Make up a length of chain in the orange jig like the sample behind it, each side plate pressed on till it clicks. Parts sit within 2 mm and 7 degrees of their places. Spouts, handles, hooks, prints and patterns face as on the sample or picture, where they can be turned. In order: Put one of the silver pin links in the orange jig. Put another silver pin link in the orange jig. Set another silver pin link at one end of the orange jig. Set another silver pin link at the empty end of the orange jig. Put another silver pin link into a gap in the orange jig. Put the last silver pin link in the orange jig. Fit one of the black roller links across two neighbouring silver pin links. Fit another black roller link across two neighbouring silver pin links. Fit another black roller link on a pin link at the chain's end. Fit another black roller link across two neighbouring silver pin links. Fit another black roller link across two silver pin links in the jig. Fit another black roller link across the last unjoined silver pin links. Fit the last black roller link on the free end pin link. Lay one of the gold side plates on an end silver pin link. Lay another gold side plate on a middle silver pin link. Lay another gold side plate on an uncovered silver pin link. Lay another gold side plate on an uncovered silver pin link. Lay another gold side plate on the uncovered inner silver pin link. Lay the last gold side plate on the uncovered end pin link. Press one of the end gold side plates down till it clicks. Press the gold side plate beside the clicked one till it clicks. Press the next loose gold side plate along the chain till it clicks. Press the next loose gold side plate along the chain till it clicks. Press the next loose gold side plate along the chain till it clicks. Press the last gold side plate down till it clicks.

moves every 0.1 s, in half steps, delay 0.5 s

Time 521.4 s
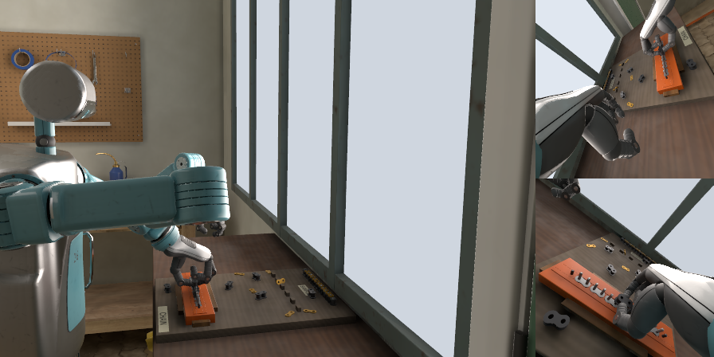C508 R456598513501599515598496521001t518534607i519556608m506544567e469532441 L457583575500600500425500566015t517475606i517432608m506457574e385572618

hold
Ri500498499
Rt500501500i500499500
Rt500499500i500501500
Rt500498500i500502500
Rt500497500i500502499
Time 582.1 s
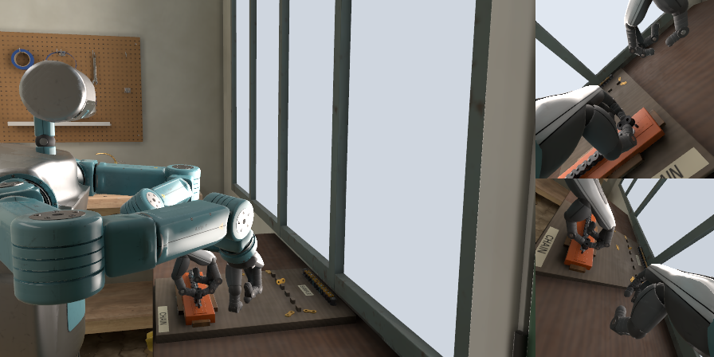C508 R486586459500600500537500593012t518528606i517566608m506543574e439536376 L461594490506600492402504480001t518466607i519444608m507456563e440543562

L500512500
L500512500
L500510500
L500508500
L500506500
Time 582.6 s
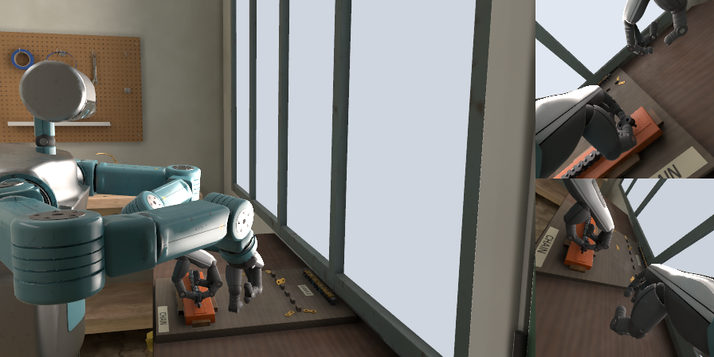C508 R486586458500600500537500593012t518528607i517566608m506543574e439536376 L461596490506600492402504480001t518466607i519444608m507456563e440544562

hold
hold
Lt499497498m500499499
Lt500498499i501502499m500499500
Lt501500500i500499500m500501500
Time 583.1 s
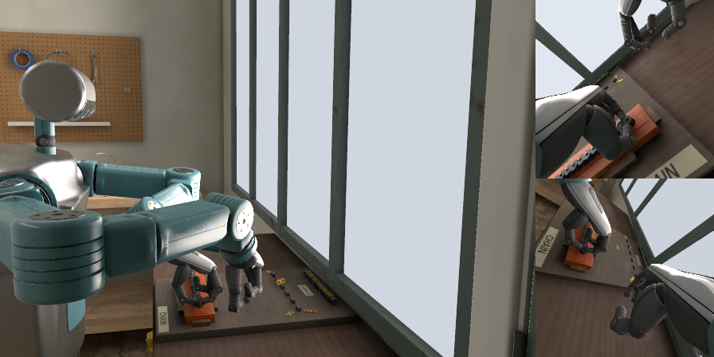C508 R486586458500600500537500593012t518528606i517566608m506543574e439536376 L461599490506600492402504480001t518466607i519444608m507456563e440546562

Lt500501500m500501501
Lt500502500i499498500
Lt500503501i500498500
Lt500504500i500497500
Lt499505499i499492499m500500504
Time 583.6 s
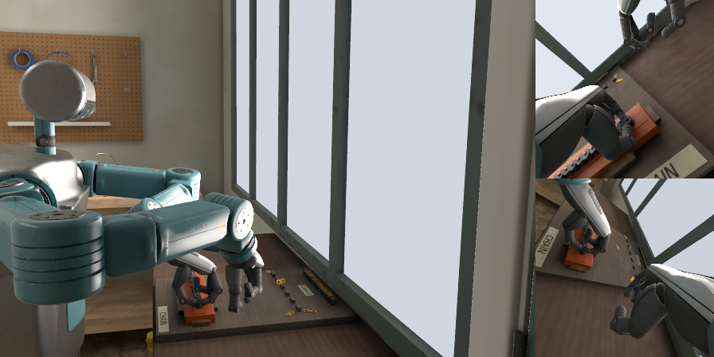C508 R486586458500600500537500593012t518528606i517566608m506543574e439536376 L461599490506600492402504480002t518466607i519444608m507455563e440546562

Lt500503499m500500506
Lt500501500m500501507
Lt500499500m500500506
hold
Lm500499503
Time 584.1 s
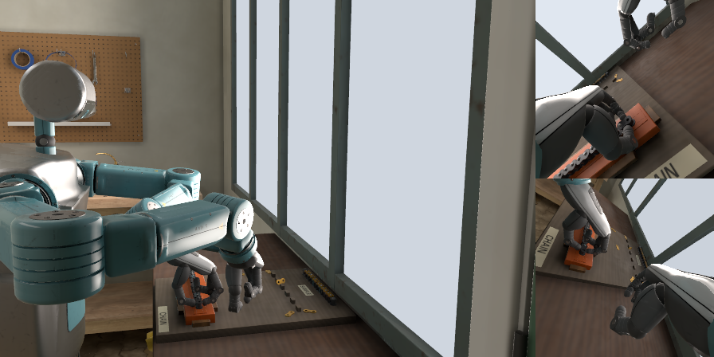C508 R486586458500600500537500593012t518528606i517566608m506543574e439536376 L461599490506600492402504480009t518471607i518439608m507456565e440546562

L500492500
L500480500
L512468501500504500500
L531458501502510500500
L557466503502522500500e498468524
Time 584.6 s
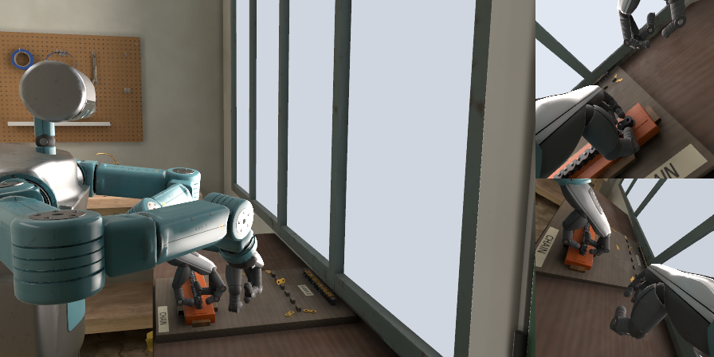C508 R486586458500600500537500593012t518528606i517566608m506543574e439536376 L461599490506600492402504480012t518472606i517434607m507457573e440546562

L581482505504536501500
L599494507506546499500
L607498507504548499500
L610500506504548499500
L608502505504548499500e502500492
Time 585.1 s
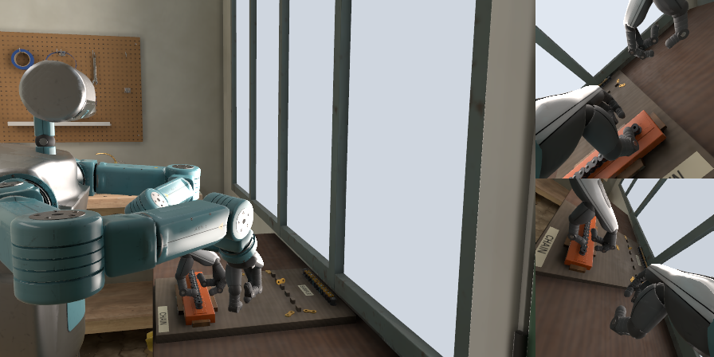C508 R486586458500600500537500593012t518528606i517566608m506543574e439536376 L467591490505600493401504488012t518472606i517434607m507456574e440541565

L598504503505546497500e502502484
L583506504503544497500e504510474
L561520502502532499500
L539536501500514498500
L521542499
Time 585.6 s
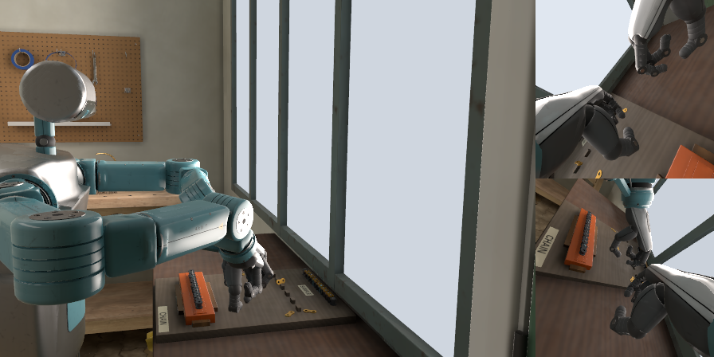C508 R486586458500600500537500593012t518528606i517566608m506543574e439536376 L492590492502600496404503526012t518472606i517434607m507456574e439539568

L510536500
L502524500
L498512500
hold
hold
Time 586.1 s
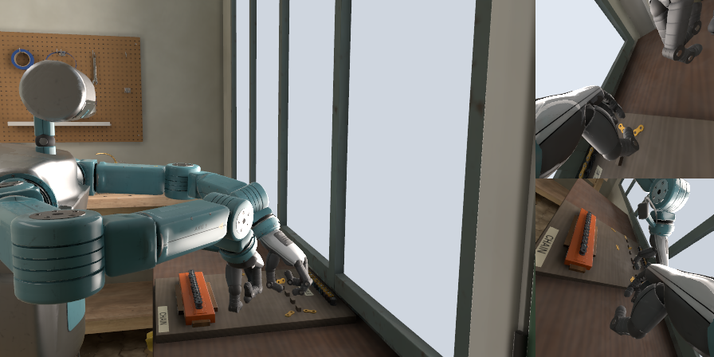C508 R486586458500600500537500593012t518528606i517566608m506543574e439536376 L509597493503600498414503551012t518472606i517434607m507456574e440544562

hold
L500504500
L500512500
L500520500
L500522500
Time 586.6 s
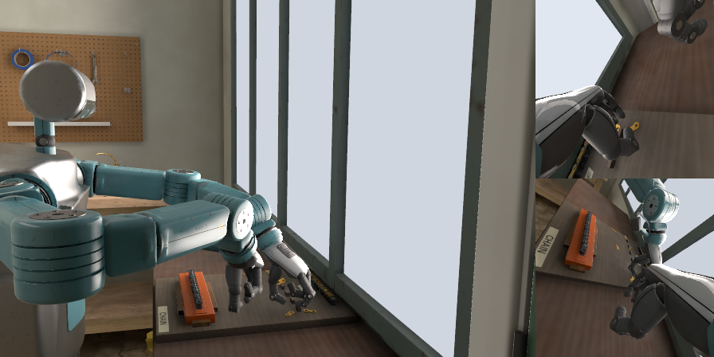C508 R486586458500600500537500593012t518528606i517566608m506543574e439536376 L509600493503600498414504551012t518472606i517434607m507456574e440546561

L500520500
L500516500
hold
hold
hold
Lt500495500i500505500
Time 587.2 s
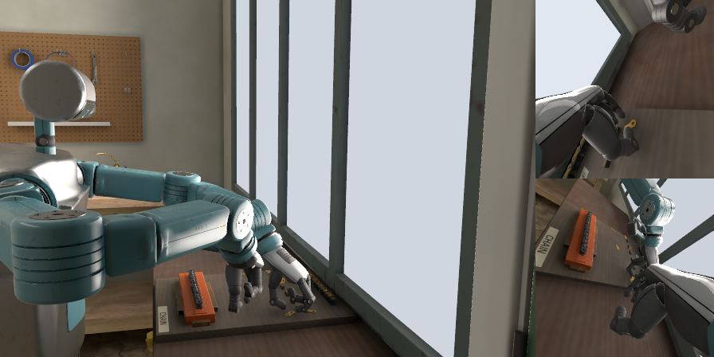C508 R486586458500600500537500593012t518528606i517566608m506543574e439536376 L509604493503600498414503551012t518472606i517434607m507456574e440549561

hold
Li500505500
Li500505500
Li500505500
Lt500498500i500505500
Lt500497500i500505500
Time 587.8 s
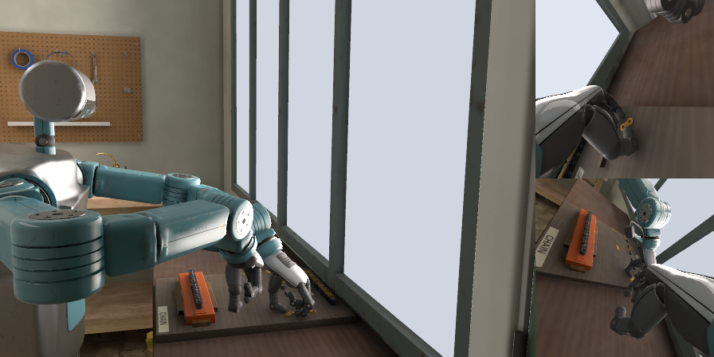C508 R486586458500600500537500593012t518528606i517566608m506543574e439536376 L509605493503600498414504551007t517469606i518438608m507456574e440549561

Lt500497500i500505500
Lt500497500i500505500
Lt500500499i500501499m500500499
Lt501498498i501503497m500500497
hold
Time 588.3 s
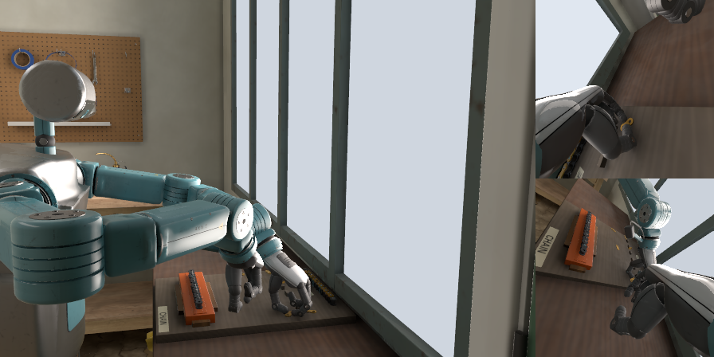C508 R486586458500600500537500593012t518528606i517566608m506543574e439536376 L510605493503600498414504551000t517465606i519444608m507456574e440549561

Lt501496499i501504499m500500497
Lt500496499m500500497
Lm500500497
Li500504498m500500497
hold
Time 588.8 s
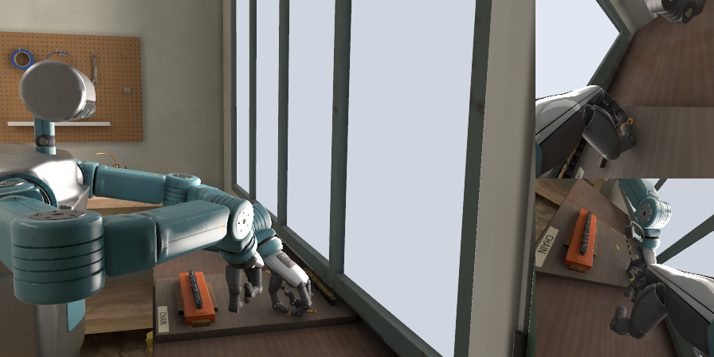C508 R486586458500600500537500593012t518528606i517566608m506543574e439536376 L510605493503600498414504551000t518465606i519445607m507456572e440549561

L498498500m500500497
L496486501
L481476502500494500500
L461470501500482500500
L436474501500470500500
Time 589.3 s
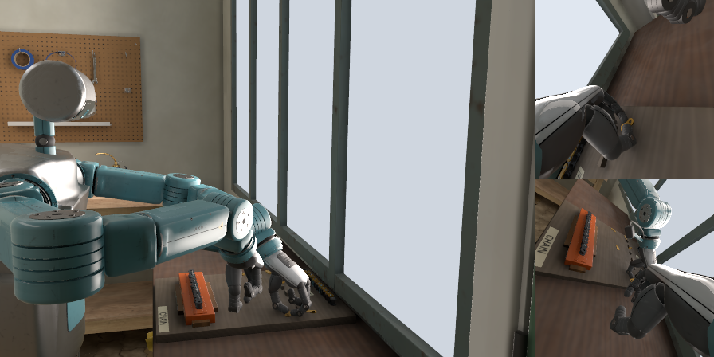C508 R486586458500600500537500593012t518528606i517566608m506543574e439536376 L509605493503600498414504551000t518465606i519445608m507456567e440549561

L418476501500460500500
L405480502500454502500
L401482503500452502500e501482504
L399482502502452500500
L399480502502454500500
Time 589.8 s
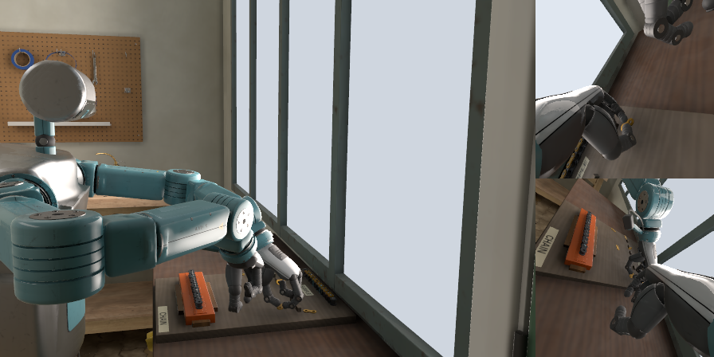C508 R486586458500600500537500593012t518528606i517566608m506543574e439536376 L501600493503600498409504540000t518465606i519445608m507456565e439546566

L405482502501454502500
L417486503501456502500
L436494501501466502500e505502464
L455504499501482502500e502502474
L473510500
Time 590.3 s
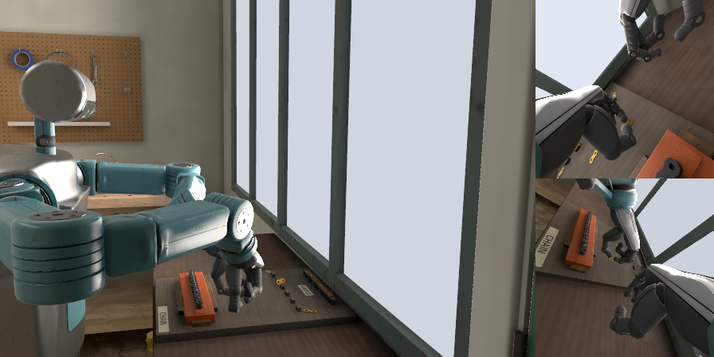C508 R486586458500600500537500593012t518528606i517566608m506543574e439536376 L473594494504600499400504495000t518465606i519445608m507456565e440543567

L488510499500498502500
L498506500
hold
hold
hold
